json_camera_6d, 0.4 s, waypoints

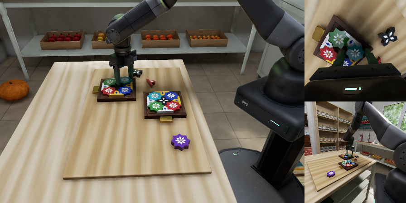R -117 -97 983, -1 80 60, 66 -45 60, 62. Base. Camera 566, 1 -80 -60
{"arm": {"position": [-0.117, -0.097, 0.983], "rotation": [-0.750, -0.401, 0.525, 0.661, -0.447, 0.603], "gripper": 0.062}, "base": [0.000, 0.000, 0.000]}

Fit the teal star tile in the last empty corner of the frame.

{"arm": {"position": [-0.117, -0.091, 0.989], "rotation": [-0.750, -0.402, 0.524, 0.661, -0.447, 0.603], "gripper": 0.052}, "base": [0.000, 0.000, 0.000]}
